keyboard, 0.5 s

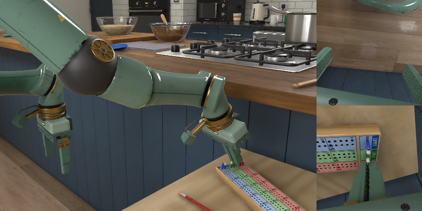R 186 357 712, 40 88 25, -54 0 84, 4. L -270 380 759, 0 100 0, -60 0 80, 110. Camera 400, 0 30 96, 100 1 0

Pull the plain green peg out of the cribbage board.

R> d1 r2 s2 e26 x4
